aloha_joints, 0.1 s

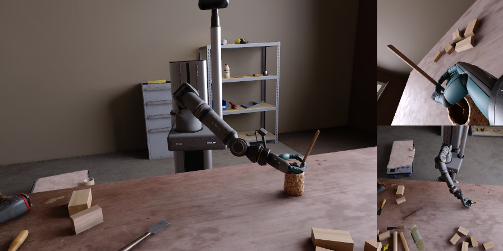R joints 2 73 44 76 -81 -24 131, 563 411 128, -16 99 -1, 90 14 -42, 1, tips 15 28 91, 16 46 92, 6 38 53. Torso joints 520. Camera 1392 94 477, -97 -7 -24, -6 100 -6
[0.040, 1.277, 0.765, 1.319, -1.417, -0.410, 2.285, 0.01, 0.015, 0.028, 0.091, 0.016, 0.046, 0.092, 0.006, 0.038, 0.053, 0.520]

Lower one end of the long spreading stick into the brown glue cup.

[0.033, 1.282, 0.761, 1.306, -1.428, -0.411, 2.298, 0.03, 0.014, 0.027, 0.091, 0.016, 0.048, 0.092, 0.006, 0.038, 0.053, 0.520]
